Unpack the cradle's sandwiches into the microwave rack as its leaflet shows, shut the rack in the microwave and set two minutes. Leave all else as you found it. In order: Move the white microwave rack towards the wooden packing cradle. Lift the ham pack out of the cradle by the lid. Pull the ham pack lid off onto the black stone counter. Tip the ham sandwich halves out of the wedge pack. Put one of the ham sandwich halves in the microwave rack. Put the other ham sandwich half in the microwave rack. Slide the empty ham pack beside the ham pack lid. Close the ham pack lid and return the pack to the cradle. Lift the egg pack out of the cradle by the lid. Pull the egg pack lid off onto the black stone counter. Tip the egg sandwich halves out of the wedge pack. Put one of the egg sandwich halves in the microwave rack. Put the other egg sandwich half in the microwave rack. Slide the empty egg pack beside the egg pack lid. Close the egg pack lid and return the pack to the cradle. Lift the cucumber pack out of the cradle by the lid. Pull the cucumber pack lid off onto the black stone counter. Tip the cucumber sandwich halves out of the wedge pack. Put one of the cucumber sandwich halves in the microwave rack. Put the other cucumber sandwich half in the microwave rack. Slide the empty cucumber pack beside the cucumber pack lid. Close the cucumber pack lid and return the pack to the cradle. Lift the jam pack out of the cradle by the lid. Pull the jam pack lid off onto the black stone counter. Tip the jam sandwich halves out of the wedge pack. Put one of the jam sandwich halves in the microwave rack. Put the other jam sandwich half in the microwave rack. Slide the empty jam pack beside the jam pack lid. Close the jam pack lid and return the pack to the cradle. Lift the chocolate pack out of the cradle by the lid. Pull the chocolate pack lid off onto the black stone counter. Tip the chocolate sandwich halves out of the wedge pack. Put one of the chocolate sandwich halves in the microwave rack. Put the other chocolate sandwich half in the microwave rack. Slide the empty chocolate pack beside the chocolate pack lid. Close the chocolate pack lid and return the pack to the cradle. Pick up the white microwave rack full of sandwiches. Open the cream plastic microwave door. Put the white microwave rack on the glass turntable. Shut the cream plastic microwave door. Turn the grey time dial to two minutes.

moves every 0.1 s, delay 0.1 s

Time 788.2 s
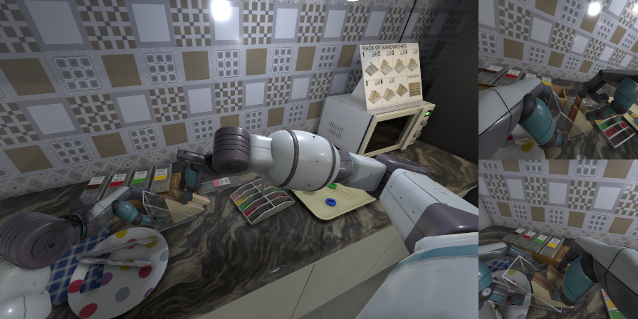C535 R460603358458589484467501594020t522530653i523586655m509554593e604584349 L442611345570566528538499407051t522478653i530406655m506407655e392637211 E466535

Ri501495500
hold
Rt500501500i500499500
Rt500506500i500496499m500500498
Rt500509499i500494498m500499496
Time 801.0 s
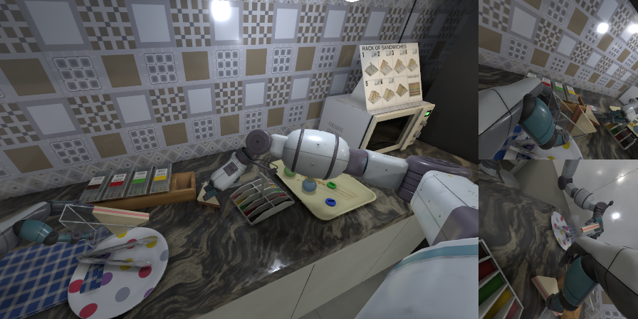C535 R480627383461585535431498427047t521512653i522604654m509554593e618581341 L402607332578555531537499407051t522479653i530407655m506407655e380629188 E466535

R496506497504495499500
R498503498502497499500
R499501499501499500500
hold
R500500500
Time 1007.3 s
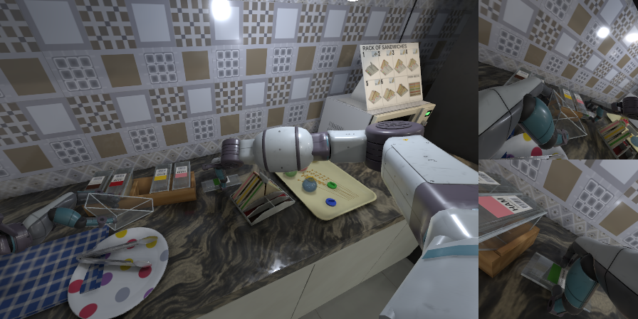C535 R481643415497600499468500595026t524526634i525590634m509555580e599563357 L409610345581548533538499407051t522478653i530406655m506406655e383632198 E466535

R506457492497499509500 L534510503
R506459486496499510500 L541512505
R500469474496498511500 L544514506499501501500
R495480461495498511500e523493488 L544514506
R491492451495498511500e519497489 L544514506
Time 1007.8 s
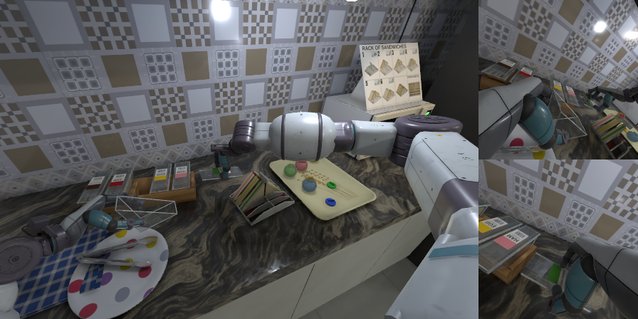C535 R481624407480598494466499594026t524526634i525590635m509555580e610557352 L428616347581549532537499407051t522478653i530406655m506406655e389637200 E466535

R489498449495498511500e516500490 L544514505499501500500
R489502447495498512500 L544514505
R489502447495498512500 L543514505500501501500
R489502447495498511500 L535518505
R489501450495498511500 L526522504
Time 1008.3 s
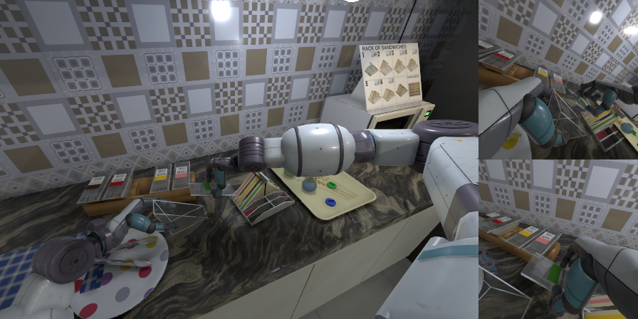C535 R475623381462591486463499593026t524526634i525590635m509555580e619558347 L450624350581549531536499407051t522478653i530406655m506406655e399644204 E466535

R490501460495498509500 L515523503
R493502472496499506500 L507519502
R496501484 L502512502
R498501492499500502500 L501508501
L501504500
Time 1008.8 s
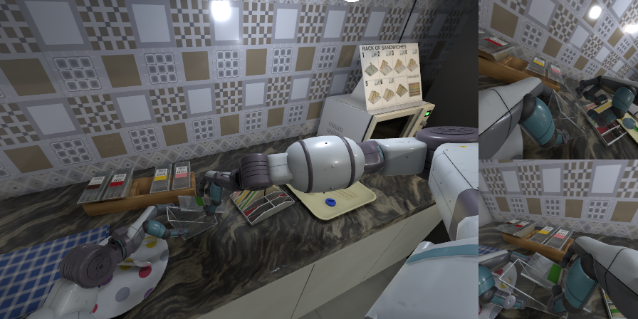C535 R471623365452586481462500592026t524526634i525590635m509555580e622561344 L456632351581549531536499407051t522478653i530406655m506406655e406648204 E466535

hold
hold
R500500500500499500500
Lt502461489m500514496
hold
hold
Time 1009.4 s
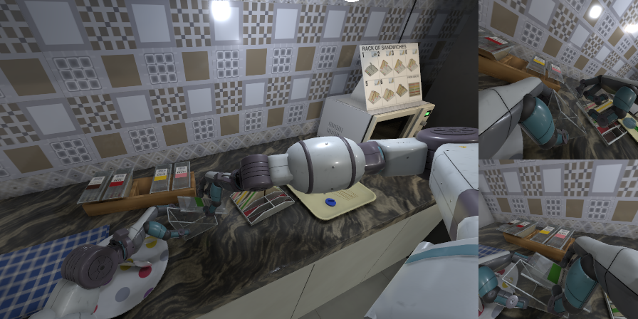C535 R471623364452585480461500592026t524526634i525590635m509555580e622561344 L456633351581549531536499407051t522478653i530407655m506406655e406648203 E466535

R495500492500501500500e495500504
R489500485499502500500e490503507
R485501479e486507508
R485502480499501500500e485509508 L499500500
R489505485e488508506
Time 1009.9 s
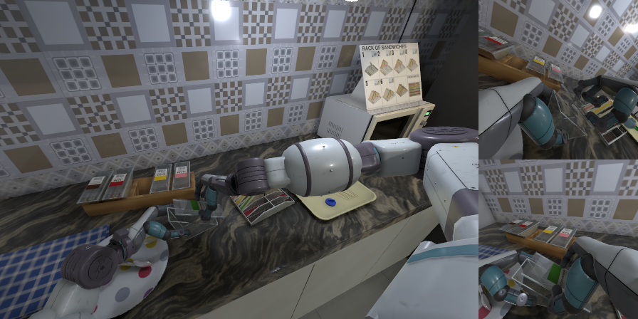C535 R467623359451585480462500593026t524526634i525590635m509555580e619562346 L456633351581549531536499407051t521478653i530407655m506406655e406648203 E466535

R492507492e492506505
R495506498
R496509498
R495508498
R495510497 L501498500500500500500
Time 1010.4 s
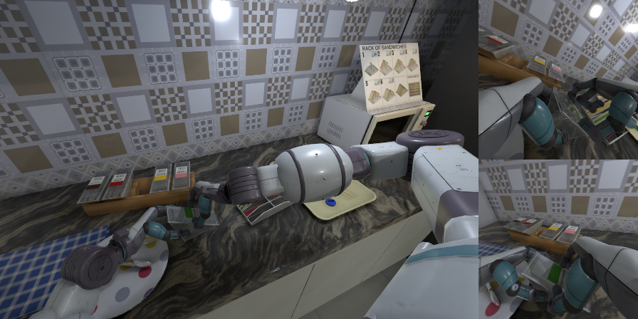C535 R463626355451585480463501593026t524526634i525590634m509555580e615565348 L456634351581550531536499407051t521478653i529406655m505406654e406648203 E466535

R494510497
R494511497500500500500
R495509497 Lt507462490
hold
R498504498
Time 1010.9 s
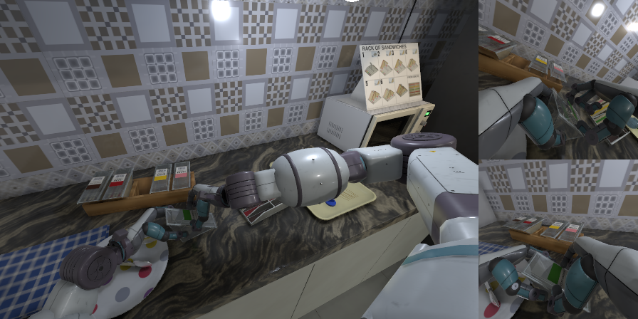C535 R462629355450585481463500593026t524526633i525590634m509555580e613567349 L455634351581550531537498407051t517478653i529406655m505405654e406648203 E466535

R500501499
R501498499
R502497499
R501498500
R500499500 Lt504461489
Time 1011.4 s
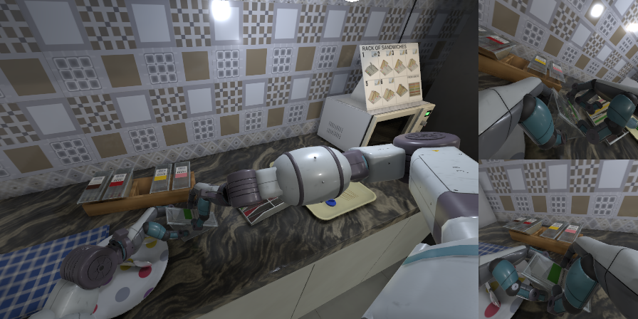C535 R463627355451585481463500593026t524526634i525590634m509555580e614567348 L455633351581550531536498407051t520478653i529407655m505405654e406648203 E466535

hold
hold
R501498500
R502497500
R502497500
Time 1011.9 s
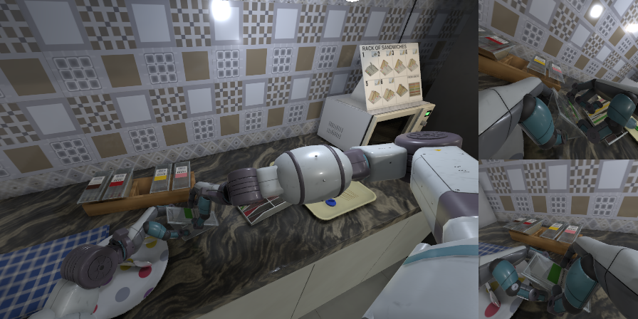C535 R463626355451585480463500593026t524526634i525589634m509555580e615566348 L456633351581549531536498407051t520478653i530406655m505405654e406648203 E466535

hold
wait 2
Lt501480497i500513498m500507499
Lt499500500i500501500m500501500
Lt500501500i500499500m500499500
hold
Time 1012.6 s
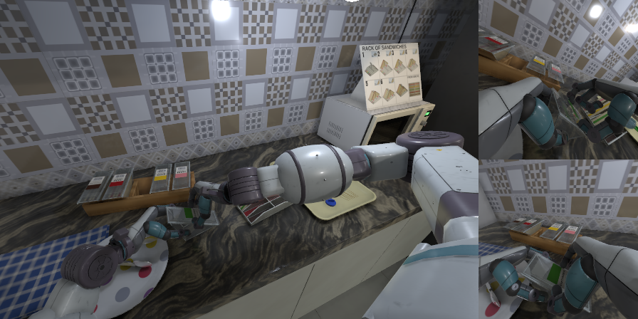C535 R463626355451585480463500593026t524526634i525589635m509555580e615566348 L456633351581549531536498407054t521480653i530406655m506405655e406648203 E466535

L500501500t500499500i500499500m500499500
Lt499500500i500499500m500499500
Lt499504500i500495500m500495500
Lt500508500i500491500m500492500
Lt500510500i500490500m500490500
Lt501509500i500490500m500489500
